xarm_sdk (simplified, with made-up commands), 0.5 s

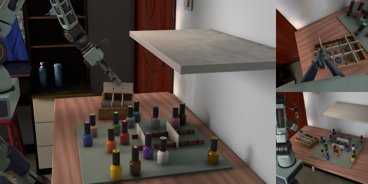R 512 207 120, 63 -12 -77, -18 -98 0, 2. Base. Camera 290 -1277 536, 20 93 -30, 98 -21 0
arm.set_servo_cartesian([512.3, 207.2, 119.9, -179.9, -39.8, -10.7])
arm.set_gripper_position(13)
base.move(0.0, 0.0, 0.0)

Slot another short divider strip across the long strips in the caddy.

arm.set_servo_cartesian([512.1, 207.3, 110.5, -179.8, -39.5, -10.7])
arm.set_gripper_position(0)
